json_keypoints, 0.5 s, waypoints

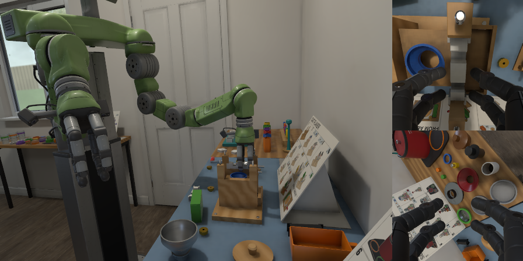R 509 -430 325, 52 -27 -81, -71 39 -59, 38, tips 18 -27 147, 18 27 146, -18 27 146, -18 -27 146. L 573 150 132, 2 0 -100, -25 97 0, 33, tips 19 25 146, 18 -24 146, -18 -25 146, -18 25 146. Base. Camera 862 -672 466, -50 84 -21, 86 50 -8
{"right": {"points": [447.1, -397.5, 421.9, 529.9, -441.6, 341.7, 488.6, -419.0, 307.6], "thumb": [18.4, -27.1, 146.9], "index": [18.4, 27.0, 146.4], "middle": [-18.4, 27.0, 146.4], "ring": [-18.4, -27.0, 146.4]}, "left": {"points": [571.2, 149.6, 252.4, 566.5, 175.6, 132.4, 579.6, 124.6, 132.4], "thumb": [18.8, 24.5, 146.2], "index": [18.4, -24.1, 146.3], "middle": [-18.4, -24.8, 146.4], "ring": [-18.4, 24.9, 146.0]}, "base": [0.0, 0.0, 0.000]}

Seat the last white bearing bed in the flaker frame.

{"right": {"points": [447.1, -397.4, 421.9, 530.0, -441.6, 341.8, 488.4, -419.0, 307.6], "index": [18.4, 27.3, 146.4], "middle": [-18.4, 27.3, 146.4], "ring": [-18.4, -27.3, 146.4]}, "left": {"points": [570.6, 149.3, 302.8, 565.5, 177.1, 182.8, 579.5, 122.5, 182.8], "thumb": [18.8, 26.3, 146.1], "index": [18.4, -26.1, 146.3], "middle": [-18.4, -25.8, 146.4], "ring": [-18.4, 25.1, 146.0]}}
